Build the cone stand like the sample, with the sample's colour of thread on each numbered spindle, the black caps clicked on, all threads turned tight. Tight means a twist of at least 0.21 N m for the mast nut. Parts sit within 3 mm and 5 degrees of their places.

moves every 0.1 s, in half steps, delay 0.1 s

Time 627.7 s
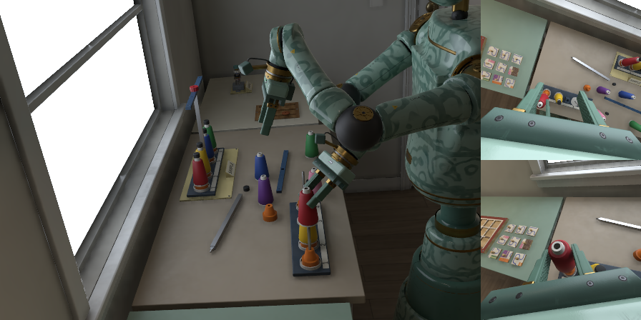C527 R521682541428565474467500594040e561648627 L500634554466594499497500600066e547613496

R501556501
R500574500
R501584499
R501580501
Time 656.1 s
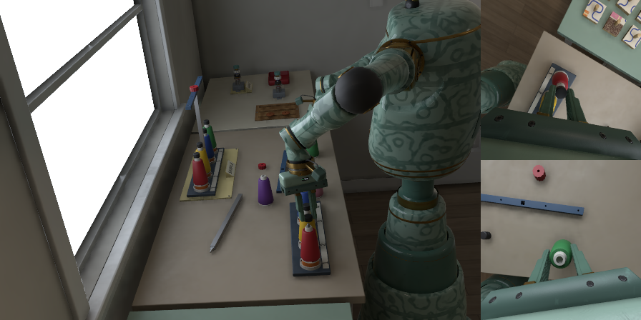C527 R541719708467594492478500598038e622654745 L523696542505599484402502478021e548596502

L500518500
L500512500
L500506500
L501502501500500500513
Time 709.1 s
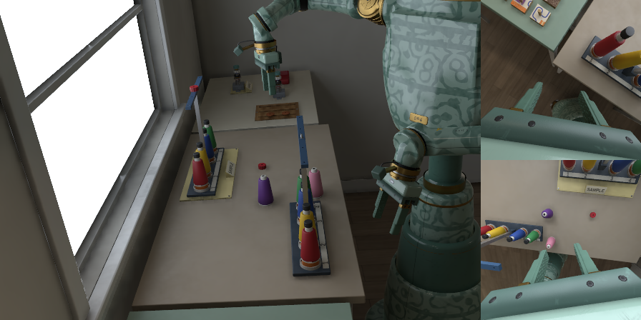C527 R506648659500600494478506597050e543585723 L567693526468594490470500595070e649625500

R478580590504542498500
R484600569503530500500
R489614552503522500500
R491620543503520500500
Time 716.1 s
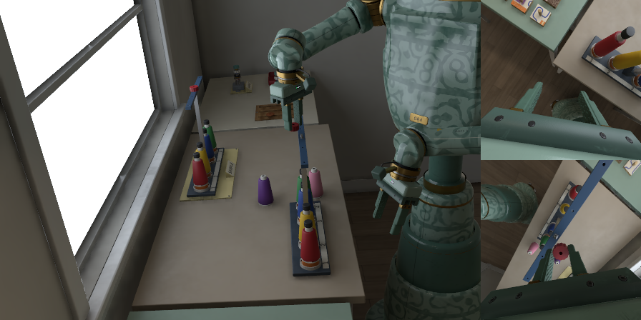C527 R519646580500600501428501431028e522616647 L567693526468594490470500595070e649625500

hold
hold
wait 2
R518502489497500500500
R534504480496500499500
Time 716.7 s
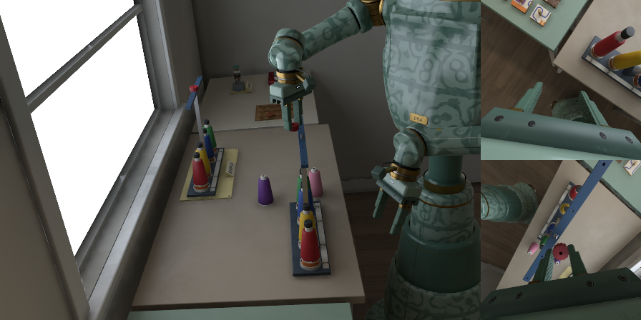C527 R519646580500600501427501431028e522616647 L567693526468594490470500595070e649625500

R530510484
R512516495
R503516500
R500512500
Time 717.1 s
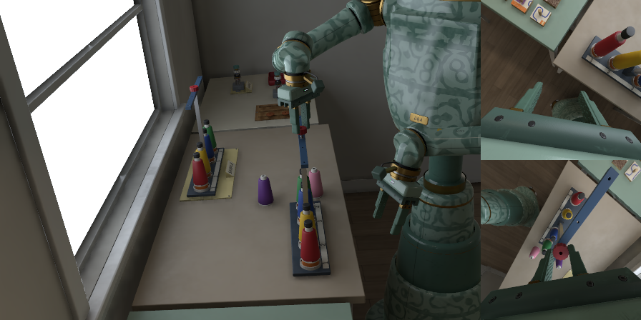C527 R524649577500600499427500431028e524619645 L567693526468594490470500595070e649625500

R500512500
R500514500
hold
hold
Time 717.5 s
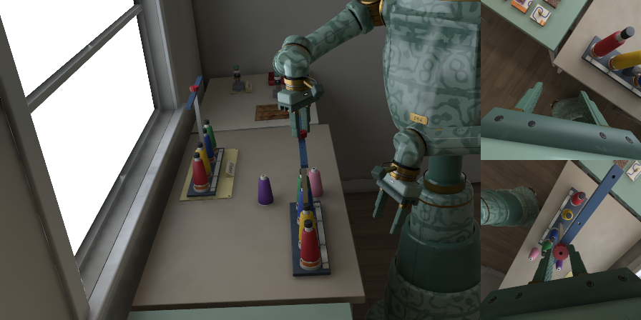C527 R524651577500600499427500431029e525621645 L567693526468594490470500595070e649625500

hold
hold
hold
R501506501500548500500
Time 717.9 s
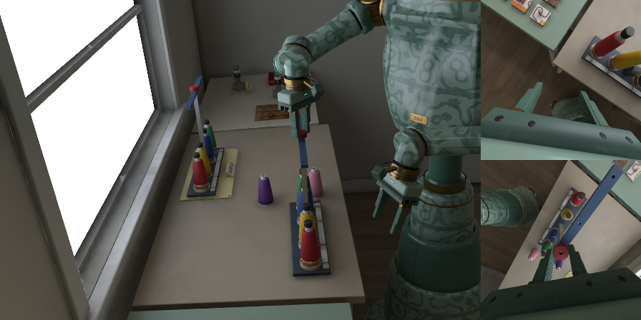C527 R524651577500600499427499431028e525621645 L567693526468594490470500595070e649625500

R500504500499594499500e491482510
R499502501499616499500
R499502501499618499500
R499502501499620499500
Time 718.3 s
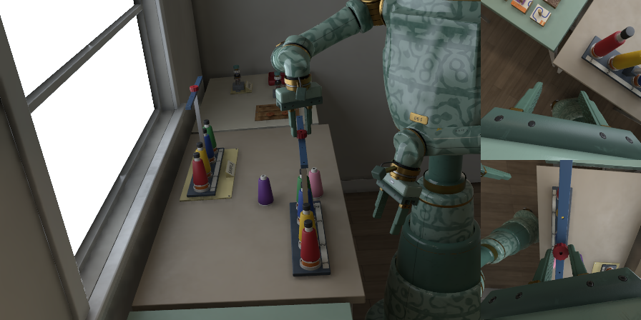C527 R524651577500600498401500488028e523617646 L567693526468594490470500595070e649624500

R501502501499620499500e489476509
R500502503500618497500
R499502501500618497500
R499502501500618497500
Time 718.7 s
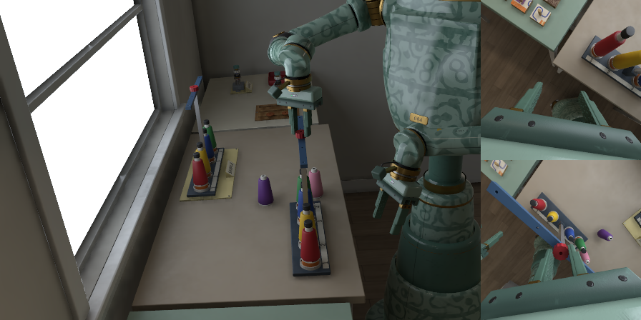C527 R524651577500600498426501567029e520611648 L567693526468594490470500595070e649625500

R500502500500618497500
R500502500499616499500
R500502500499618499500e496480502
R501502501499618499500
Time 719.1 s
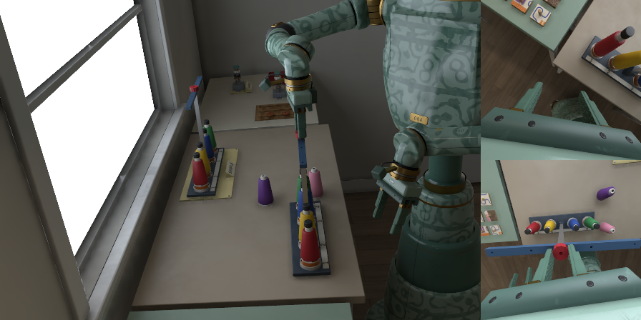C527 R524651577500600498501502600029e518604649 L567693526468594490470500595070e649625500

R501502501500618497500
R499502501499618499500
R499502501499616499500
R499502501499618499500
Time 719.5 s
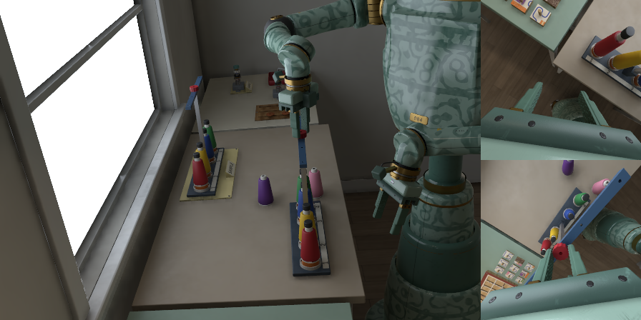C527 R524651577500600499576501565028e518599649 L567693526468594490470500595070e649625500

R500502500499618499500
R500502500499618499500
R500502500499616499500
R499502501497618497500
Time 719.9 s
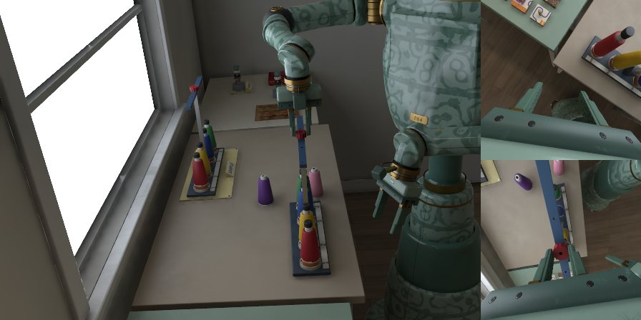C527 R524651577500600499599500487028e517592649 L567693526468594490470500595070e649625500

R499502501497618497500
R501502501499616499500
R501502501500618497500
R500502500500618497500
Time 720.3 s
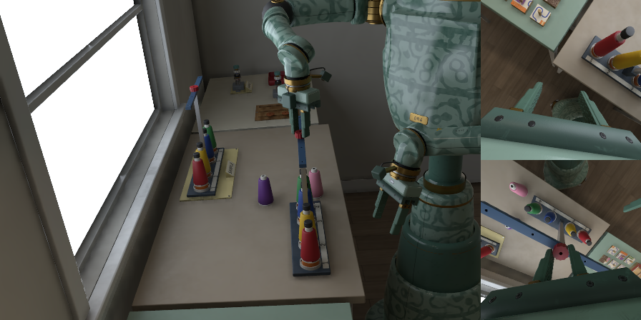C527 R524651577500600498556499417028e517586649 L567693526468594490470500595070e649625500

R500502500499618499500
R500502500499618499500
R500502500497610497500
R500502500499570499500
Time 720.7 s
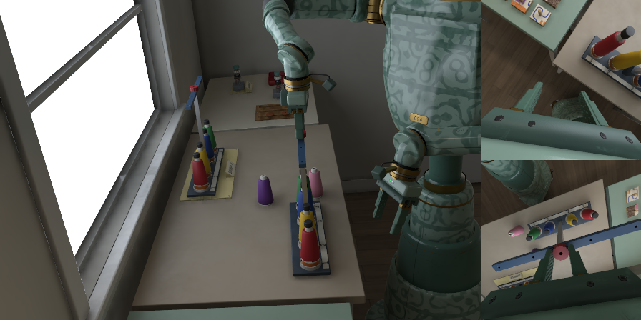C527 R524651577500600499475499403029e518580648 L567693526468594490470500595070e649625500

hold
hold
hold
R501500501499500501514
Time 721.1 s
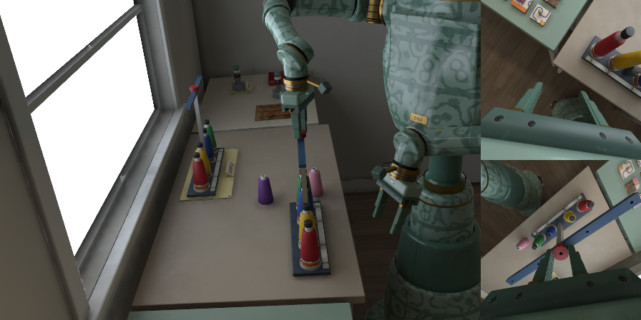C527 R524651577500600499455499411028e519578647 L567693526468594490470500595070e649625500

R501498501499492501500
R500496500500450500500
R501498499500404500500
R501500499501382501500
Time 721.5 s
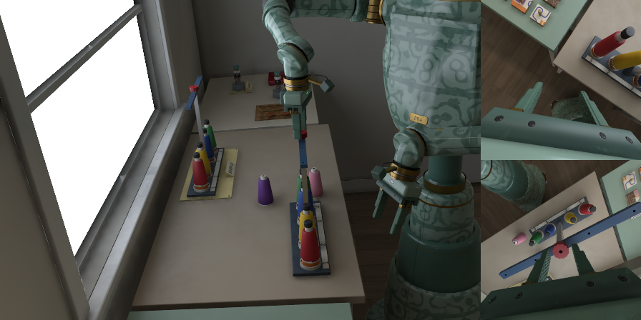C527 R524651577500600498476499403042e518578648 L567693526468594490470500595070e649625500

R501500501500376503500
R501498501500378503500
R501500501501376501500e497536503
R500500500501378501500
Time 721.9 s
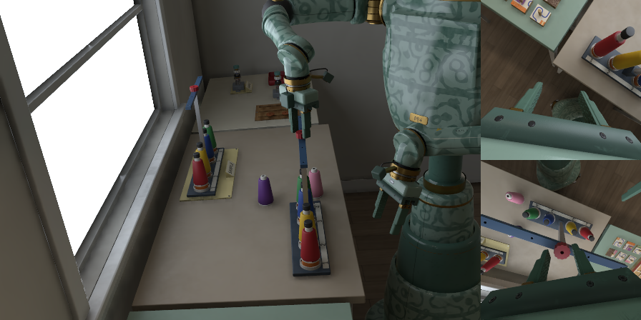C527 R524651577500600498560498420042e517585649 L567693526468594490470500595070e649625500

R500500500501380501500
R500500500500376503500
R503500500500376503500
R503500500501376501500
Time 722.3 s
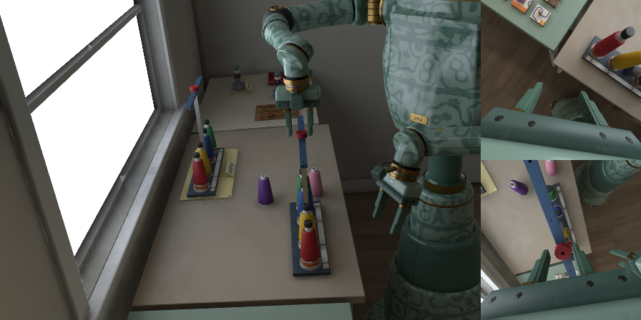C527 R524651577500600498600500496042e517592650 L567693526468594490470500595070e649625500

R503498500501376501500
R500500500500378503500
R501500501500378503500e504536498
R501500501500376503500
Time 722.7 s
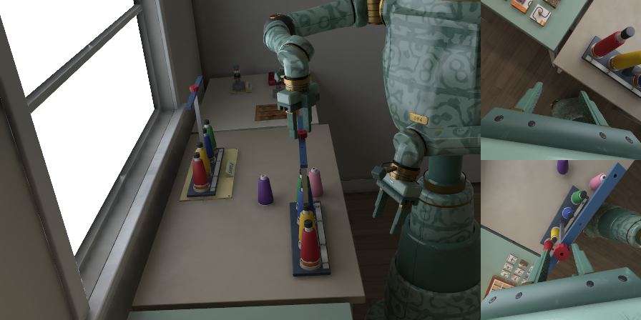C527 R524651577500600498566501575042e517598650 L567693526468594490470500595070e649625500

R501500501501376501500
R500500500501380501500
R501500499500378503500
R501498499500376503500
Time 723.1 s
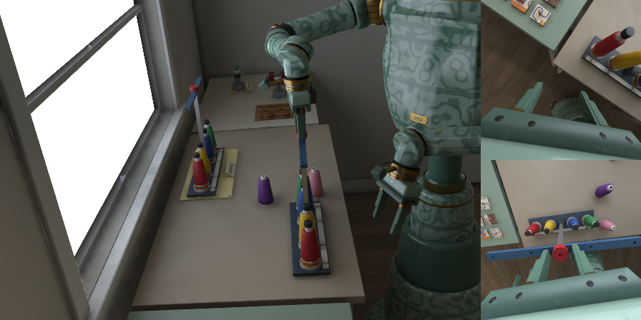C527 R524651577500600499484501599042e518604649 L567693526468594490470500595070e649625500

R503498500500378503500e510536495
R501500501501378501500
R501500501501378501500
R500500500501376501500
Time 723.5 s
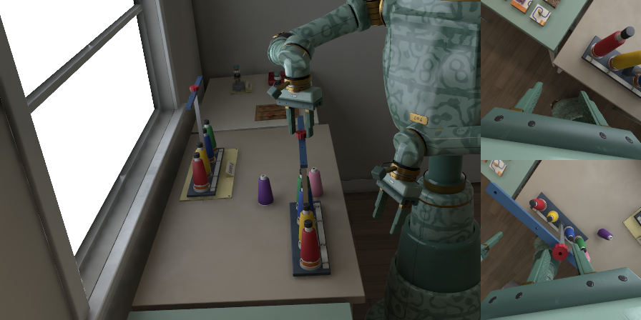C527 R524651577500600499413501550042e520611648 L567693526468594490470500595070e649625500

R503500500499378501500
R501500501499378501500e516538491
R501498501501386501500
R500500500501426501500
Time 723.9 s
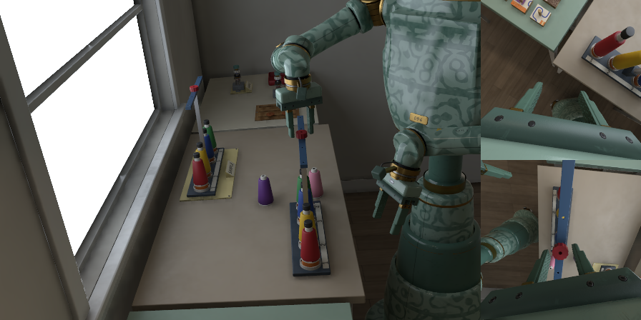C527 R524651577500600498406500465042e523618647 L567693526468594490470500595070e649624500

R500500500500472500482
R500500500500496500500
hold
hold
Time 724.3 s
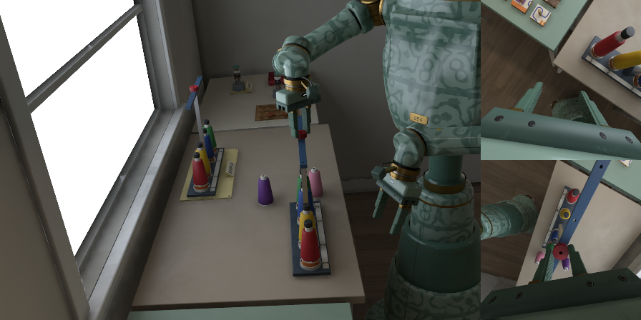C527 R524651577500600498417499445028e524620646 L567693526468594490470500595070e649624500

R503498500500510500500
R501500501500550500495
R501500501500594500500
R500500500499618499500e486472509
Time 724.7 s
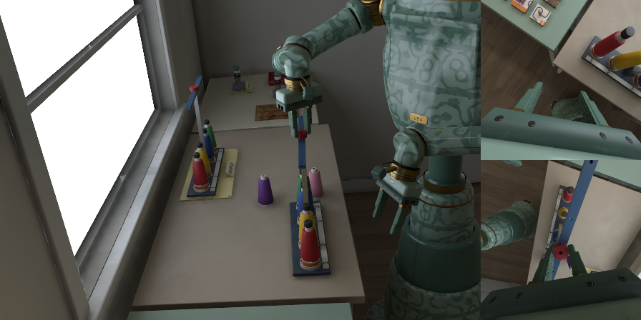C527 R524651577500600498406500465028e523619646 L567693526468594490470500595070e649624500

R500500500499624499500
R499500501499624499500
R499500501500622497500
R500500500500622497500e492474506
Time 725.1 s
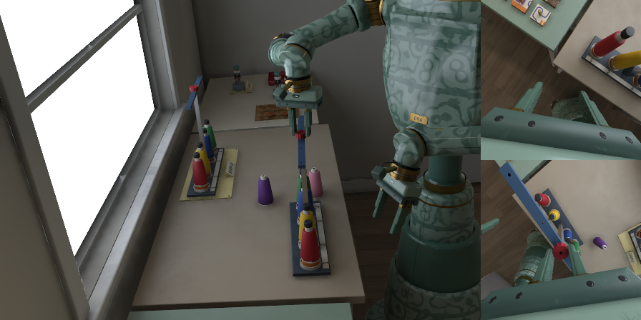C527 R524651577500600499414500550028e521612648 L567693526468594490470500595070e649625500

R501500501499624499500
R501500501499622499500
R500500500497622497500
R500500500497622497500
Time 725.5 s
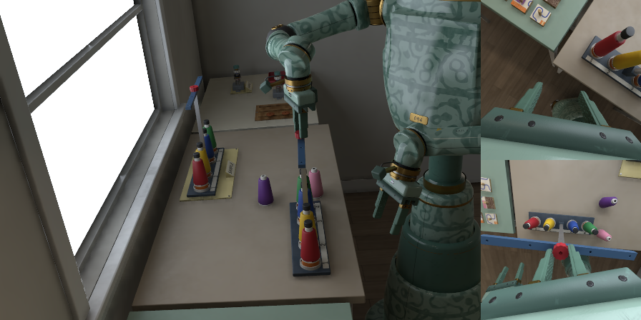C527 R524651577500600499484501599028e519605649 L567693526468594490470500595070e649625500

R500500500499624499500
R500500500499624499500
R499500501499622499500e497478500
R499500501499624499500
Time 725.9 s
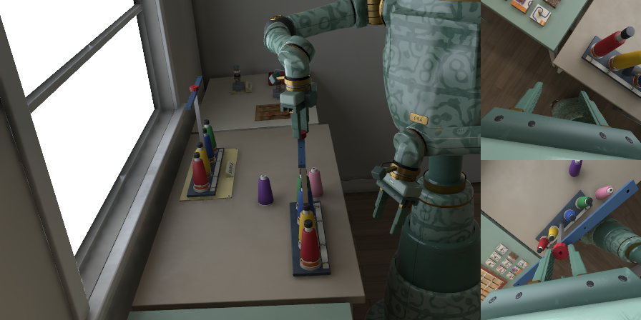C527 R524651577500600499567501575028e518599649 L567693526468594490470500595070e649625500

R500500500499624499500
R500500500499624499500
R500500500499622499500
R500500500499624499500
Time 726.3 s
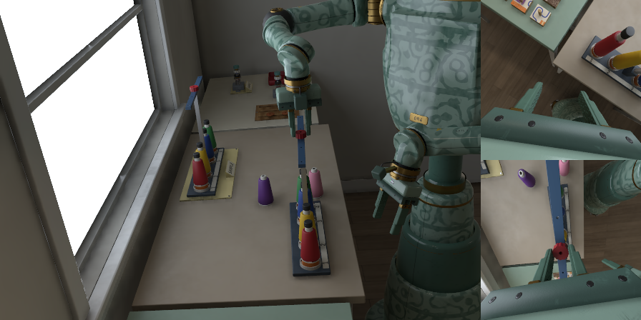C527 R524651577500600499600500495028e517593649 L567693526468594490470500595070e649625500

R500498500499622499500
R500498500499622499500
R500498500499622499500
R500498500499624499500
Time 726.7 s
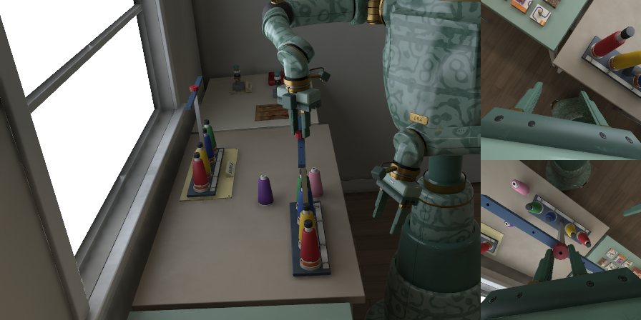C527 R524651577500600499559499419028e517587649 L567693526468594490470500595070e649625500

R501498501497622500500
R500498500497622500500
R500498500496614499500
R500498500499572499500
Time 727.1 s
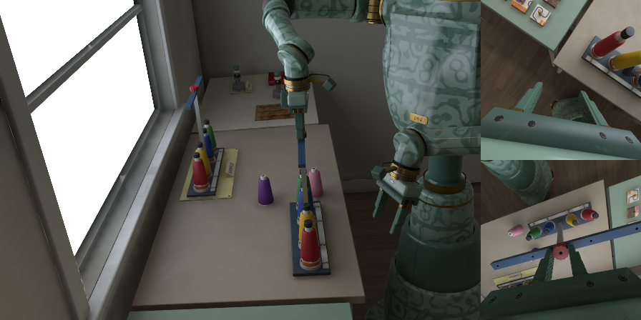C527 R524651577500600499476499403028e518580648 L567693526468594490470500595070e649625500

R500498500499530499500
hold
hold
hold
hold
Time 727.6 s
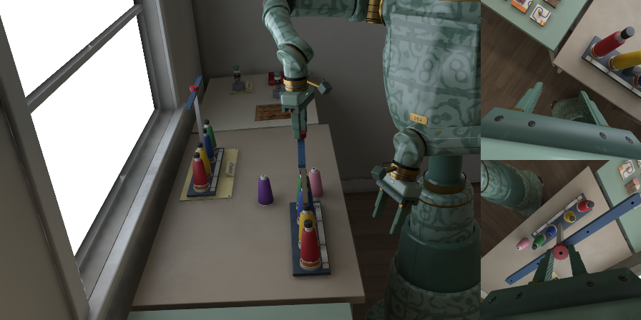C527 R524651577500600499455499411028e518578647 L567693526468594490470500595070e649625500

hold
R501496501
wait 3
R503498500499500501515
hold
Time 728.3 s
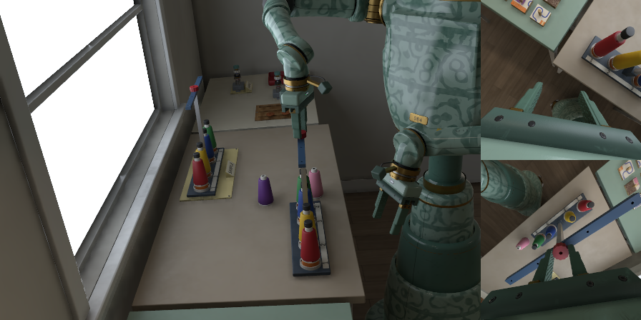C527 R524651577500600499455499411028e518578647 L567693526468594490470500595070e649625500

R501498501500500500500
hold
R500500500500474500500
R500500500500426500500
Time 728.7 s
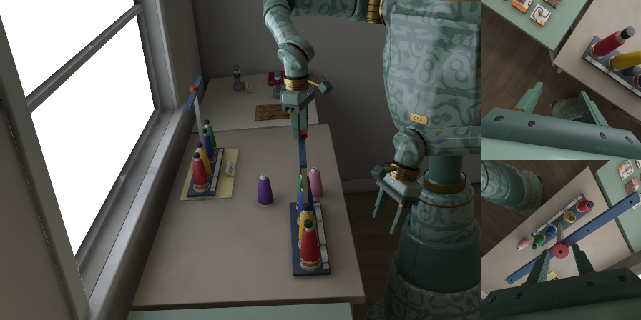C527 R524651577500600498455499411043e518577648 L567693526468594490470500595070e649625500

R501500501501392501500
R501500501500378503500
R501500501500378503500
R500500500501378501500
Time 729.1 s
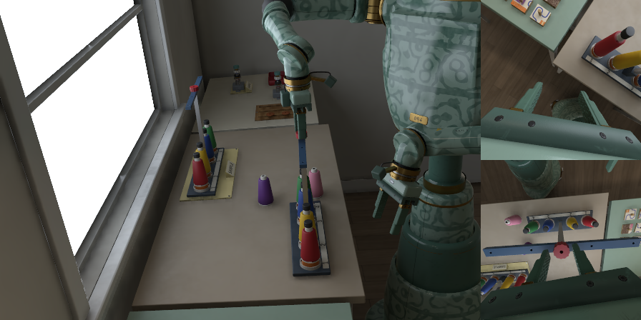C527 R524651577500600498520498402043e518582649 L567693526468594490470500595070e649625500

R500500500501378501500e497538506
R500500500501378501500
R501500501500376503500
R503500500500376503500
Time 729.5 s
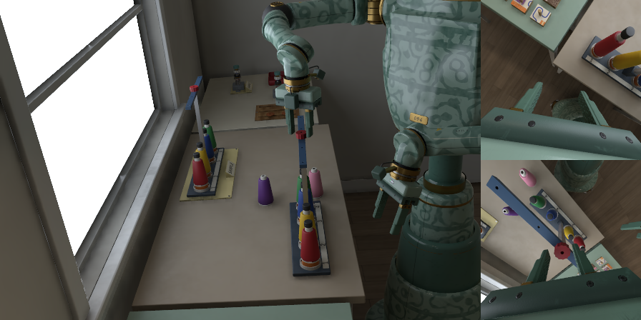C527 R524651577501600498588499453043e517590650 L567693526468594490470500595070e649624500

R503500500500378503500
R501498499501378501500
R501500501501376501500
R501500501500376503500
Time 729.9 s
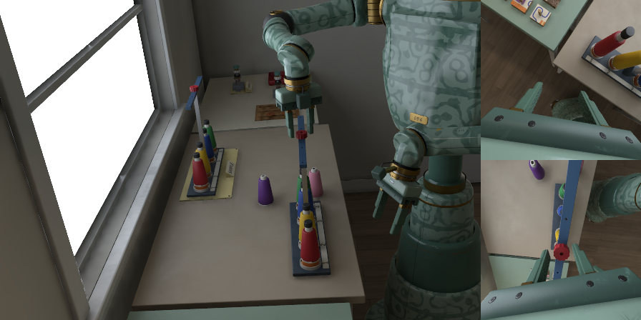C527 R524651577500600498592500539043e517596650 L567693526468594490470500595070e649625500

R501500501500378503500
R501498499500380503500e505534497
R501500499501376501500
R500500500501376501500
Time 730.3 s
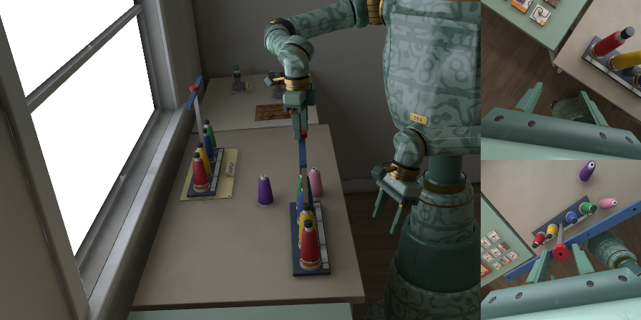C527 R524651577500600498529502596043e518602650 L567693526468594490470500595070e649625500

R501500501500378503500
R501500501500378503500
R503498500500378503500e510534495
R501498499501378501500
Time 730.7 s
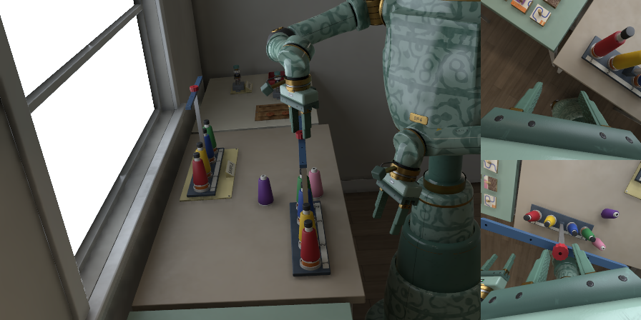C527 R524651577500600498443501582043e519608649 L567693526468594490470500595070e649625500

R501500501501376501500
R501500501501380501500
R501500501499378501500e515536492
R500500500499378501500
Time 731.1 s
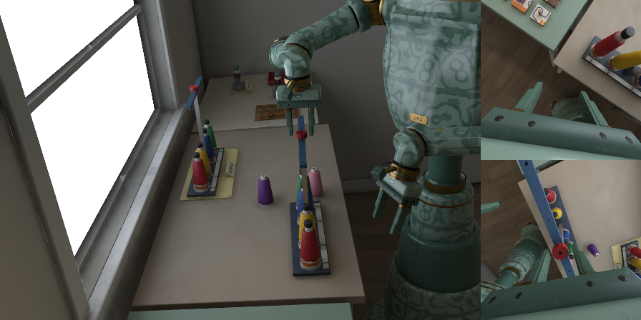C527 R524651577500600499400500508043e522614647 L567693526468594490470500595070e649625500

R501500499501404501500
R500500500501450501500
R501498501500488500481
R501498501
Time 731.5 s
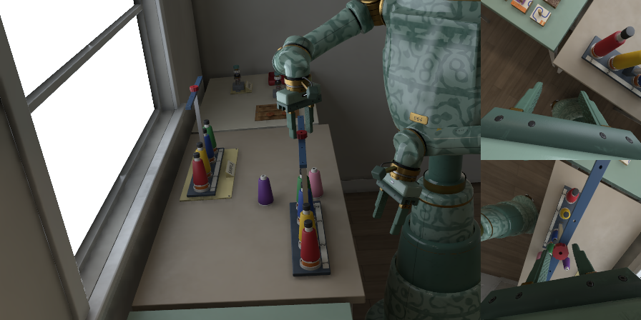C527 R524651577500600499416499445043e524620646 L567693526468594490470500595070e649624500

hold
hold
R500498500500526500500
R500500500500572500495e492486506
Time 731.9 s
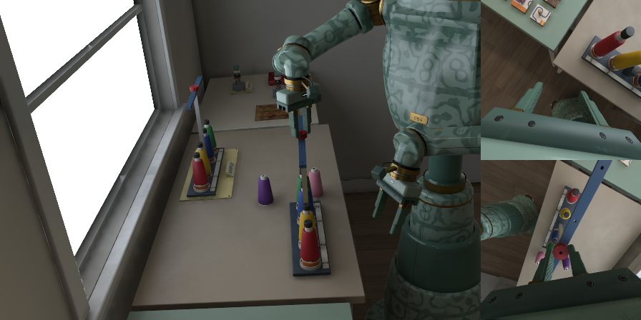C527 R524651577500600498416499445028e524620646 L567693526468594490470500595070e649624500

R501500501499610499500
R501500501499622499500
R499500501499622499500
R499500501500624497500e489470506
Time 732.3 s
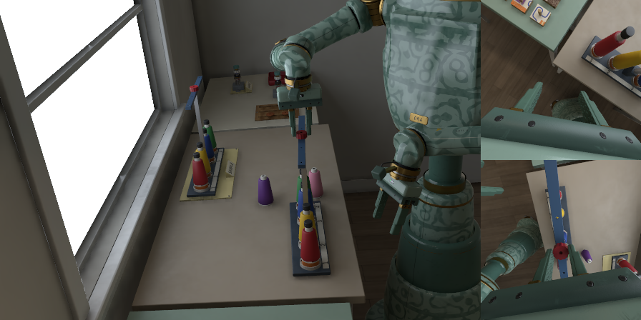C527 R524651577500600498400500508028e522615647 L567693526468594490470500595070e649625500

R500500500500622497500
R501500501500622497500
R501500501499622499500
R500500500499622499500
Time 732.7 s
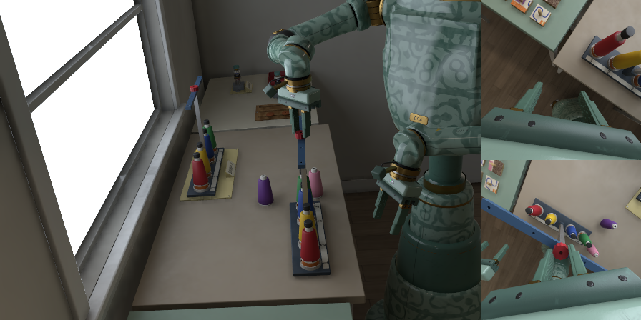C527 R524651577500600498444501583028e519608649 L567693526468594490470500595070e649625500

R500500500500624497500
R499500501499622499500e496478502
R499500501499622499500
R499500501499622499500
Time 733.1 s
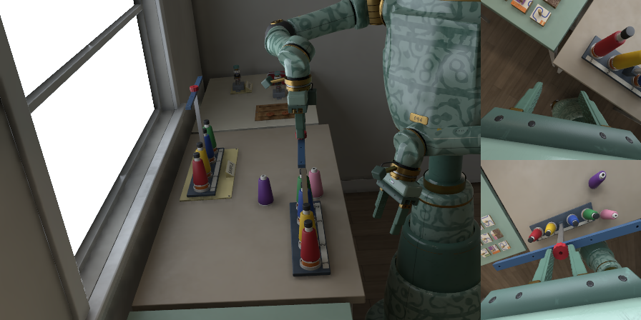C527 R524651577500600499529501596028e518602649 L567693526468594490470500595070e649625500

R500500500499622499500
R500500500499622499500
R500500500499624499500
R500500500499622499500
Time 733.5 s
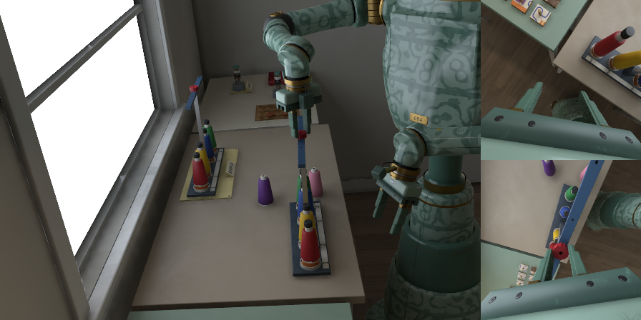C527 R524651577500600499593500538028e517595649 L567693526468594490470500595070e649625500

R500498500499624499500
R500498500499624499500
R500498500499622499500
R501498501497622497500
